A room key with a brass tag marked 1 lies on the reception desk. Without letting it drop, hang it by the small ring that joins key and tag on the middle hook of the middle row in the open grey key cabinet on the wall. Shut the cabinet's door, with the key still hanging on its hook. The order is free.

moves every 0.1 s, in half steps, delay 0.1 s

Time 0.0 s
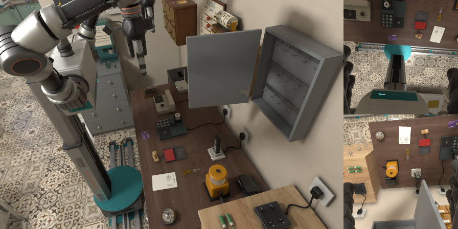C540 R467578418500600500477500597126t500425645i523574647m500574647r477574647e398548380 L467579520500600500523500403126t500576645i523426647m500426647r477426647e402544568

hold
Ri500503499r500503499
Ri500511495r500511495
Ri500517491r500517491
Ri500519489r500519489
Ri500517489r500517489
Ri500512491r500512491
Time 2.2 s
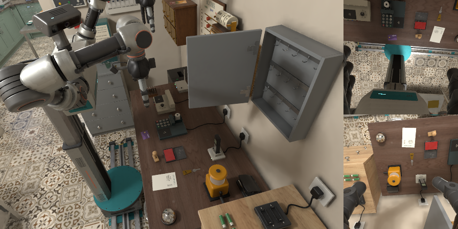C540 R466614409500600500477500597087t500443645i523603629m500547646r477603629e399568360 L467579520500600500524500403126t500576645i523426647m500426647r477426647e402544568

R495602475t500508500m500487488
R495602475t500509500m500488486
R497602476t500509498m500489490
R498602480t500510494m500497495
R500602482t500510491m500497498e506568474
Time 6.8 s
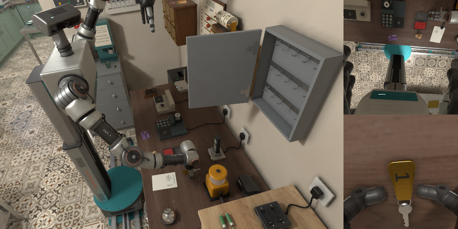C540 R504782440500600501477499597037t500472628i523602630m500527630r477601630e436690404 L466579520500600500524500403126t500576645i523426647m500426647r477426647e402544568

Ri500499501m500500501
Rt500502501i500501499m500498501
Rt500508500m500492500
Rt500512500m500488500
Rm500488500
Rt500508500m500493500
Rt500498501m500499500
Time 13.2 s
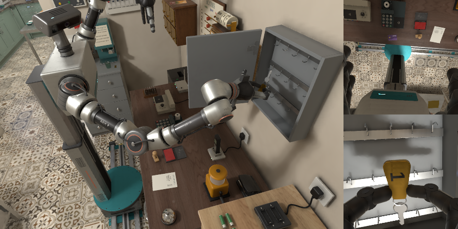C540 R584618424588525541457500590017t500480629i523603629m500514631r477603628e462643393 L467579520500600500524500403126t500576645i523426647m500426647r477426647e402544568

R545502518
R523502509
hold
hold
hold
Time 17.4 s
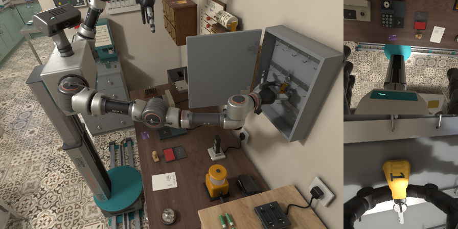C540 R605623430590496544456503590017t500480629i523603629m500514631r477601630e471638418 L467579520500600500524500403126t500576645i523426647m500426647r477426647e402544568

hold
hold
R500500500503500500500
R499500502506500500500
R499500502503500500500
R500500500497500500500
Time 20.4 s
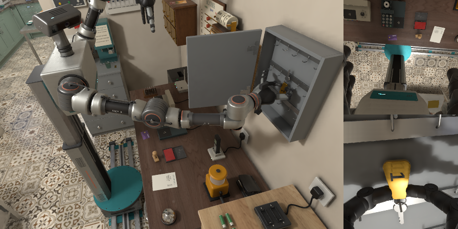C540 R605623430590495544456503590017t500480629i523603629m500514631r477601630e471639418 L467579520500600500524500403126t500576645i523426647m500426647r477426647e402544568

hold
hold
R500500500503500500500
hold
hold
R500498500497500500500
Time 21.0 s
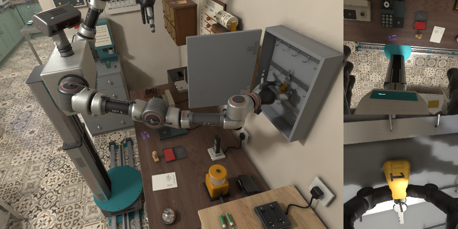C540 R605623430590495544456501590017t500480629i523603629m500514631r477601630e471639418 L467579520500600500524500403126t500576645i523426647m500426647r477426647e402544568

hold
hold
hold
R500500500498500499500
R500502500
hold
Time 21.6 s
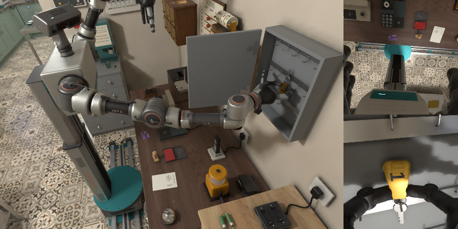C540 R605623430590495544456503590017t500480629i523603629m500514631r477601630e471638418 L467579520500600500524500403126t500576645i523426647m500426647r477426647e402544568

R500500500502500501500
hold
hold
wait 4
Rt500508496m500487493
hold
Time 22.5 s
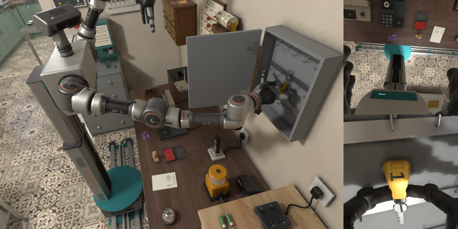C540 R605623430590495544456502590017t500480629i523603629m500514631r477601630e471638418 L467579520500600500524500403126t500576645i523426647m500426647r477426647e402544568

hold
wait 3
R499500502498500499500
R499500502497500497500
R500500500498500499500
R500500500503500500500
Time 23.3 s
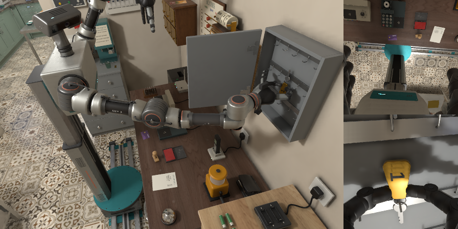C540 R605623430590495544456504590017t500479629i523603629m500514631r477601630e471639418 L467579520500600500524500403126t500576645i523426647m500426647r477426647e402544568

hold
hold
hold
R500500500497500500500
R501500498496500499500
R501498498500500500500
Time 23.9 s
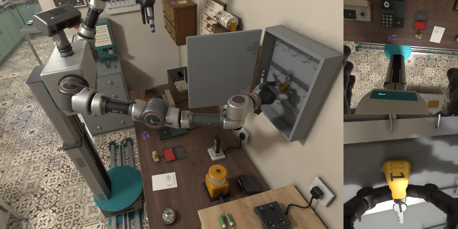C540 R605623430590495544456504590017t500479629i523603629m500514631r477601630e471638418 L467579520500600500524500403126t500576645i523426647m500426647r477426647e402544568

Rt500505498m500492496
hold
hold
hold
Rt500503499m500496498
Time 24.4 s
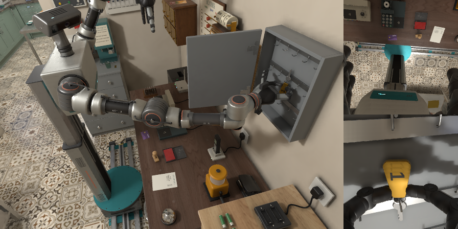C540 R605623430590495544456503590017t500479629i523603629m500514631r477601630e472638418 L467579520500600500524500403126t500576645i523426647m500426647r477426647e402544568

Rt500500499m500499500
Rt500499500m500501500
Rt500498500m500502500
Rt500497500m500503500
Rt500495500m500507500
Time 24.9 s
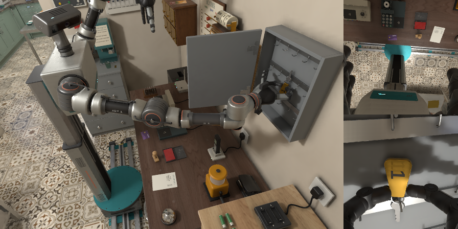C540 R605623430590495544456503590018t500479629i523603629m500515632r477601630e472638418 L467579520500600500524500403126t500576645i523426647m500426647r477426647e402544568

Rt500495500m500508500r500501499
Rt500497500m500506499
Rt500499500
Rt500501500
hold
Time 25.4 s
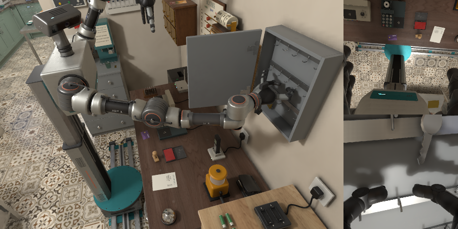C540 R605623430590495544456503590031t500474629i523603629m500523631r477602629e472638418 L467579520500600500524500403126t500576645i523426647m500426647r477426647e402544568

hold
R490502494
R468502486
R444500476
R425500468501500498500e451596440
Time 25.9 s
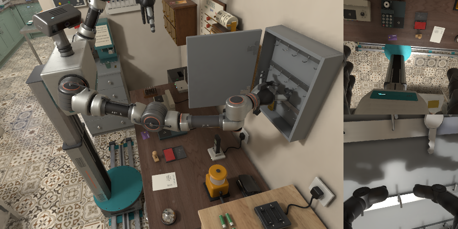C540 R602623429590495544456503590030t500475629i523603629m500523631r477602629e469645415 L467579520500600500524500403126t500576645i523426647m500426647r477426647e402544568

R410506470501502498500e438594434
R399514480502504501500e426586424
R396520490502504501500
R393524496502504501500
R391526499502504501500
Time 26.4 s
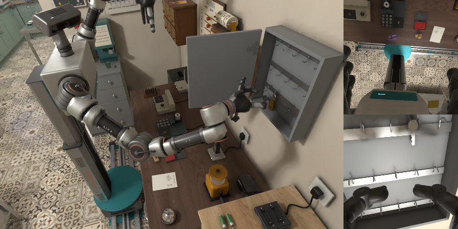C540 R575627422592496539461502592030t500475629i523603629m500523631r477602629e447672391 L467579520500600500524500403126t500576645i523426647m500426647r477426647e402544568

R389526498499506502500e410548442
R390526496499506502500
R392526497502506501500
R392528497502506501500
R392528497500506503500
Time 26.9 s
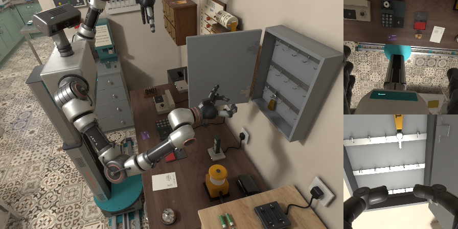C540 R545635421594497533467501594030t500475629i523603629m500523631r477602629e423685380 L467579520500600500524500403126t500576645i523426647m500426647r477426647e402544568

R392528497500506503500
R393528496500508503500e408544503
R398526503500510503500e415544514
R404524518500510503500e425546533
R422518539500510503500e449548554
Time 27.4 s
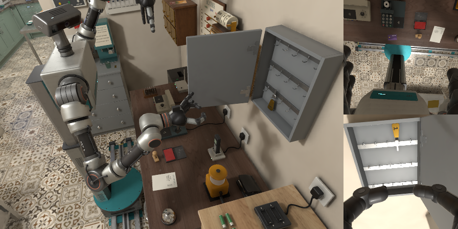C540 R516642421596499526474500596030t500475629i523603629m500523631r477602629e399698383 L466579520500600500524500403126t500576645i523426647m500426647r477426647e402544568

R451512561500510500500e483546575
R479506571500510500500e514542585
R501502569502510501500e532532585
R521500552502508501500
R538498527
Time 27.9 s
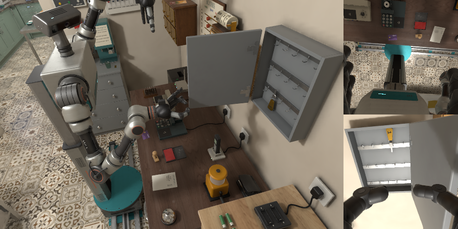C540 R508644437599500517483499599030t500475629i523603629m500523631r477602629e402708404 L467579520500600500524500403126t500576645i523426647m500426647r477426647e402544568

R540500508
R533502502
R520500501
hold
R503498500
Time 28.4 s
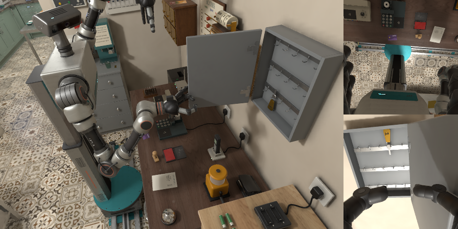C540 R516644440599500516484499599030t500475629i523603629m500523631r477602629e408707407 L467579520500600500524500403126t500576645i523426647m500426647r477426647e402544568

R500500500
hold
R487500497e489498488
R465500491
R448500490497500500500
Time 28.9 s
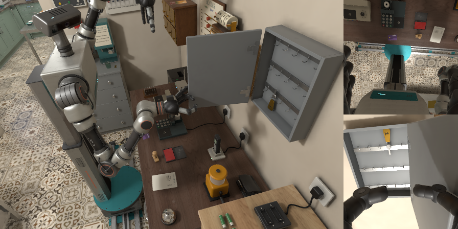C540 R514644439599500516484499599030t500475629i523603629m500523631r477602629e405707405 L467579520500600500524500403126t500576645i523426647m500426647r477426647e402544568

R442498490
R456498494
R480500499
R498502499
hold
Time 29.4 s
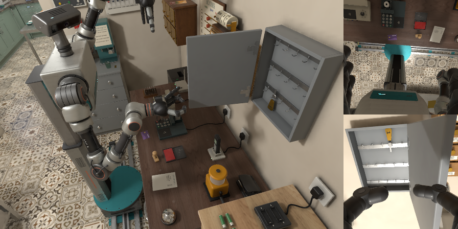C540 R503644437599500516484500599030t500475629i523603629m500523631r477602629e398708403 L466579520500600500524500403126t500576645i523426647m500426647r477426647e402544568

hold
hold
hold
R497498500
hold
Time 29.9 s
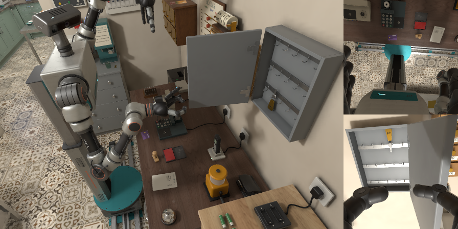C540 R504644437599500516484500599030t500475629i523603629m500523631r477602629e398708403 L466579520500600500524500403126t500576645i523426647m500426647r477426647e402544568

hold
hold
hold
R500500500 B500499500
B500491500
B500476500
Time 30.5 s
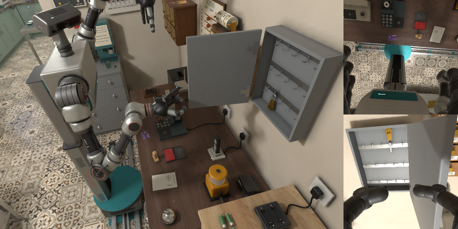C540 R504644437599500516484500599030t500475629i523603629m500523631r477602629e398708403 L467579520500600500524500403126t500576645i523426647m500426647r477426647e402544568

B500461500
B500452500
B500451500
B500458500
B500471500
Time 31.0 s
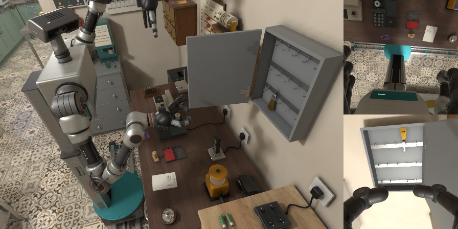C540 R509644413599500516484500599030t500475629i523603629m500523631r477602629e404708379 L472579496500600500523501403126t500576645i523426647m500426647r477426647e408544544

B500488500
hold
hold
hold
hold
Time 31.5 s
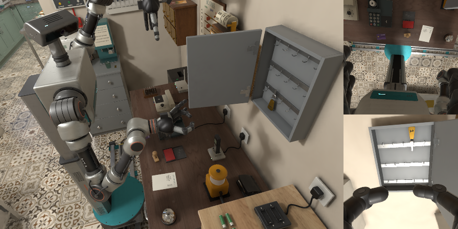C540 R510644412599500516484501599030t500475629i523603629m500523631r477602629e405708377 L473579495500600500524500403126t500576645i523426647m500426647r477426647e408544541

hold
hold
hold
hold
hold
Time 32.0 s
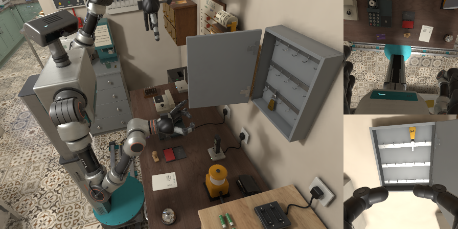C540 R510644410599500516484500599030t500475629i523603629m500523631r477602629e405708376 L473579493500600500523500403126t500576645i523426647m500426647r477426647e408544541

R526504504500498500500
R553506508
R579508515500496500500e556490508
R593510524500494500500e564484505
R599512526500494500500e567480507
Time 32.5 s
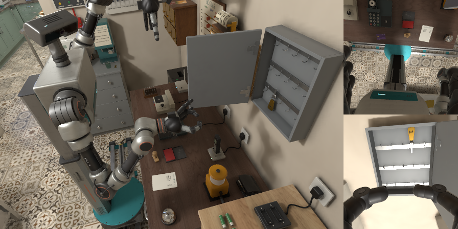C540 R523645413598500519481500598030t500475629i523603629m500523631r477602629e416706378 L473579493500600500524500403126t500576645i523426647m500426647r477426647e408544541

R598510523500496500500e566476509
R598510520500496500500
R598510520500494500500
R598512520500494500500e566466506
R598512523500494500500e566462503
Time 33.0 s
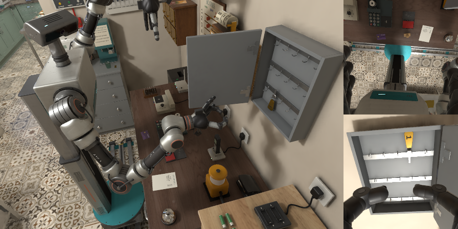C540 R550648420597500523477500597030t500475629i523603629m500523631r477602629e434699382 L473579493500600500524500403126t500576645i523426647m500426647r477426647e408544541

R598510523500494500500e567458504
R598510523502494501500e566452506
R598510520502494501500e567444504
R595510521500494500500e566440503
R578508516e556446503
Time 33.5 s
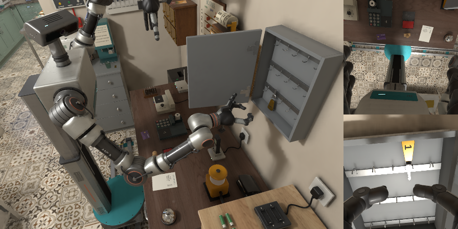C540 R577651427596500529471500596030t500475629i523603629m500523631r477602629e452685383 L473579493500600500524500403126t500576645i523426647m500426647r477426647e408544541

R556506511500498500500
R527502505
R507500501
hold
hold
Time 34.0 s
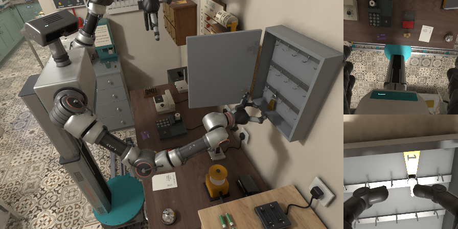C540 R587652429595500530470500595030t500475629i523603629m500523631r477602629e457679384 L473579493500600500524500403126t500576645i523426647m500426647r477426647e408544541

Rt500502503i500501499m500498501r500497503
Ri500496504r500496503
Rr500496503
Rt500502502m500498501r500496503
Rt500503501i500496503r500496503
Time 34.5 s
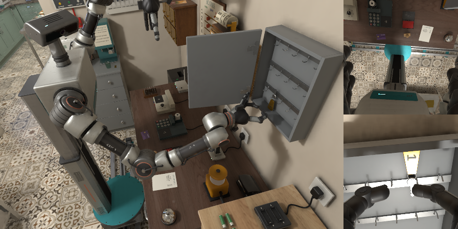C540 R587652429595500530470500595026t500477632i523599632m500521632r477598633e457679384 L473579493500600500524500403126t500576645i523426647m500426647r477426647e408544541

Rt500503501i500496503m500498501r500496503
Rt500503501i500496503r500496503
Ri500496503m500498501r500496503
Ri500496503r500496503
Rt500501501i500496503m500498501r500496503
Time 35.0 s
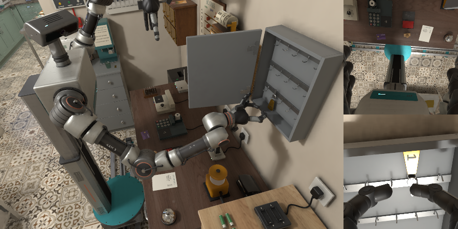C540 R587652429595500530470500595021t500480633i523594636m500519633r477592637e457679384 L473579493500600500524500403126t500576645i523426647m500426647r477426647e408544541

Rt500500501i500496503r500496503
Ri500496503m500498501r500496503
Rt500498504i500488507m500499504r500481510
R507500504m500500504r500480510
R512500508i500492504m500501504r500482508
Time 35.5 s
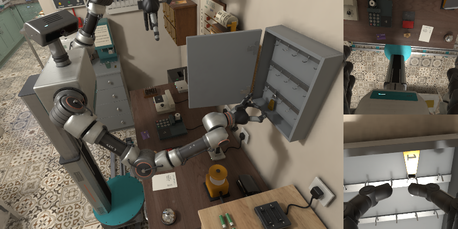C540 R587652430595500530470500595021t500479637i523583643m500517637r477577646e458678384 L473579493500600500524500403126t500576645i523426647m500426647r477426647e408544541

R515500513t500499502i500494502m500503504r500488504
R518500516i500494502m500504504r500492502
R518500513t500499501i500495502m500505504r500493501
R513500509t500499501m500505504r500493501
Rt500497503m500505504r500493501
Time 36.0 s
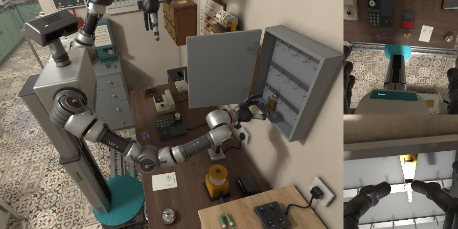C540 R592652433595500530470500595027t500477639i523575646m500522642r477563650e461676387 L473579493500600500524500403126t500576645i523426647m500426647r477426647e408544541

R502500501t500495503i500499500m500505503r500493500
Rt500494504m500504503r500493500
Rt500494503r500494500
Rm500502501r500493499
R502500504r500493499
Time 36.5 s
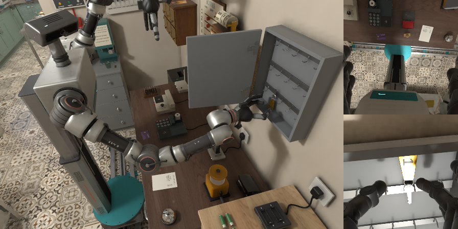C540 R592652433595500530470500595042t500470644i523574647m500529647r477552651e461675387 L473579493500600500524500403126t500576645i523426647m500426647r477426647e408544541

R504500508r500494499
R505500510r500493499
R505500512r500493498
R505500515r500494498
R507500514r500494498
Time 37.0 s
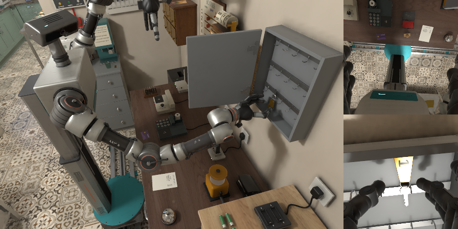C540 R593652436595500530470500595043t500469645i523574647m500529647r477541648e462675390 L473579493500600500524500403126t500576645i523426647m500426647r477426647e408544541

R505500510r500495498
R502500507
R502500504
hold
hold
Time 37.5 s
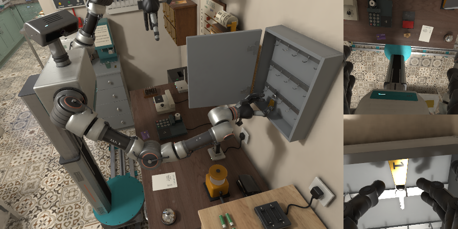C540 R594652438595500530470500595043t500469645i523574647m500529647r477536646e463674392 L473579493500600500524500403126t500576645i523426647m500426647r477426647e408544541

hold
hold
hold
R500502500
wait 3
R504500501
R509500502
R510500503
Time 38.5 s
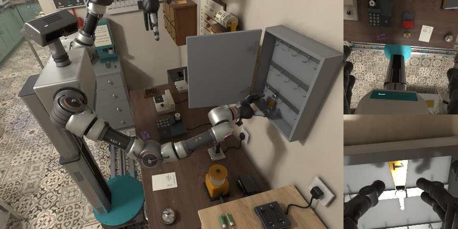C540 R595652438595500530470500595043t500469645i523574647m500529647r477536646e464673392 L473579493500600500524500403126t500576645i523426647m500426647r477426647e408544541

R513500503
R515500504
R515500504
R515500504
R515500504
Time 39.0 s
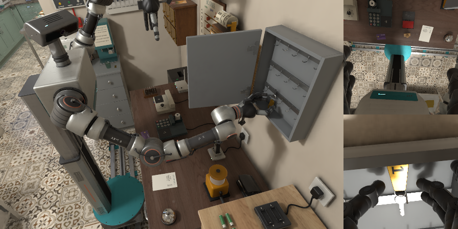C540 R598652439595500530470500595043t500469645i523574647m500529647r477536646e467669392 L473579493500600500524500403126t500576645i523426647m500426647r477426647e408544541

R512502502
R507500501
hold
hold
hold
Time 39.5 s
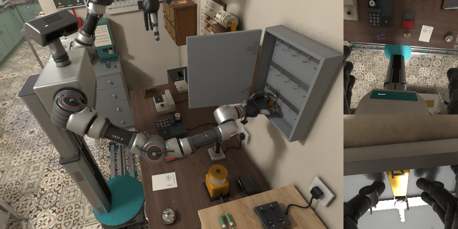C540 R600652440595500530470500595043t500469645i523574647m500529647r477536646e468666393 L473579493500600500524500403126t500576645i523426647m500426647r477426647e408544541

R501500498
R503500497
hold
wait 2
Rt500503502m500498501
hold
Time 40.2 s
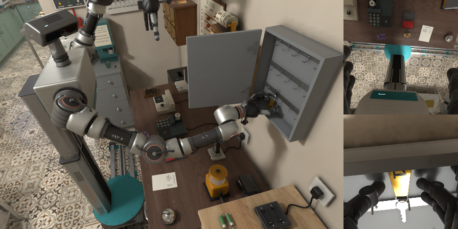C540 R601652439595500530470500595043t500469645i523574647m500529647r477536646e468666392 L473579493500600500524500403126t500576645i523426647m500426647r477426647e408544541

Rt500504501
Rt500506500m500497500
Rt500506500m500496500
Rt500506500m500496500
Rt500506500m500496500
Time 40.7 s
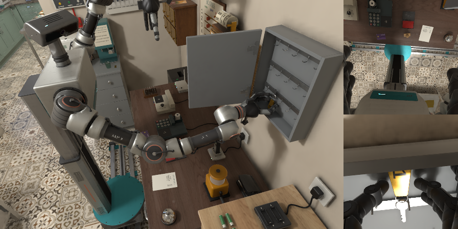C540 R601652439595500530470500595031t500476646i523574647m500525648r477536646e468666392 L473579493500600500524500403126t500576645i523426647m500426647r477426647e408544541

Rt500507499m500496500
Rt500507499m500496500
Rt500507499m500496500
Rt500507499m500496500
Rt500507499m500495499
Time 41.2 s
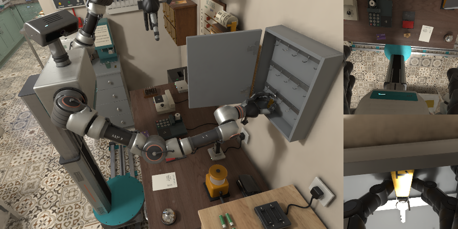C540 R601652439595500530470500595020t500483646i523574647m500521648r477536646e468666392 L473579493500600500524500403126t500576645i523426647m500426647r477426647e408544541

Rt500507499
Rt500507498m500494498
hold
R500500500
R501500498
hold
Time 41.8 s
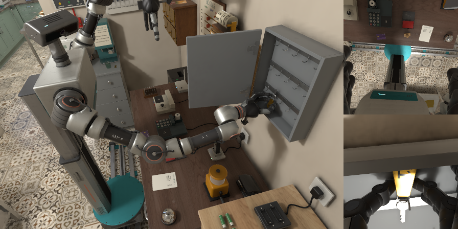C540 R601652439595500530470500595019t500485646i523574647m500522648r477536646e469665392 L473579493500600500524500403126t500576645i523426647m500426647r477426647e408544541

hold
R500500500
hold
Rt500502499m500495499
Rt500503498m500494498
Rt500504498
